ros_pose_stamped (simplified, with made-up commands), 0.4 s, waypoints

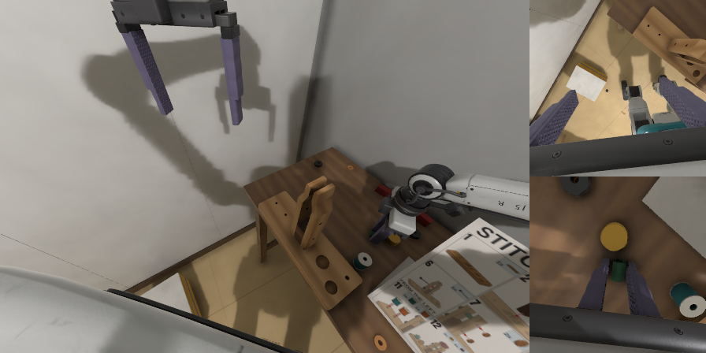R 485 -254 13, 1 0 -100, -97 24 -1, 27. L 407 209 406, 0 0 -100, 0 -100 0, 128. Base. Head 15 47. Camera 147 21 559, 66 18 -73, 26 -97 0
right_pose: {position: {x: 0.4853, y: -0.2537, z: 0.0134}, orientation: {x: -0.616, y: 0.788, z: -0.002, w: 0.002}}
right_gripper: {position: 0.0267}
left_pose: {position: {x: 0.4073, y: 0.2091, z: 0.4061}, orientation: {x: 1.000, y: 0.000, z: 0.000, w: 0.000}}
left_gripper: {position: 0.1280}
base: {forward: 0.0000, left: 0.0000, turn_left: 0.000}
head: {pan: 0.263, tilt: 0.820}

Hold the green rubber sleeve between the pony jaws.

right_pose: {position: {x: 0.4852, y: -0.2538, z: 0.0193}, orientation: {x: -0.615, y: 0.788, z: -0.004, w: -0.001}}
right_gripper: {position: 0.0000}
left_pose: {position: {x: 0.4075, y: 0.2093, z: 0.4059}, orientation: {x: 1.000, y: 0.000, z: 0.000, w: 0.000}}
base: {forward: 0.0000, left: 0.0000, turn_left: 0.001}
head: {pan: 0.262, tilt: 0.820}
